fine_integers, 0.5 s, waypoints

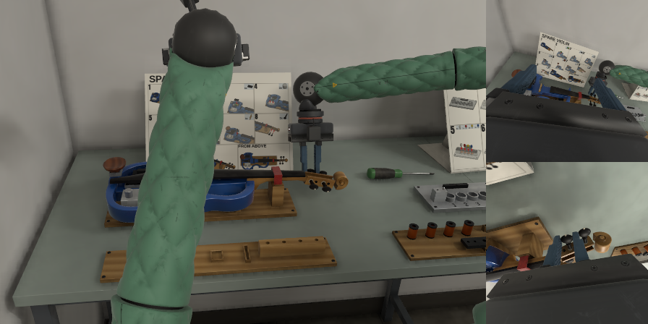R 892 -41 926, -34 14 -93, -40 -92 0, 22. L 806 291 1283, 85 -39 -36, -40 -92 6, 110. Base. Camera 76 621 1503, 77 -43 -47, -48 -88 1
89241,-4140,92621,-29551,6102,5585,2223,80574,29077,128258,23408,-4358,15858,11000,0,0,0

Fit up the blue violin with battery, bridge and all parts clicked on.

88984,-4081,92700,-29500,6112,5658,23,80488,29125,128300,23408,-4360,15861,11000,-6,10,4
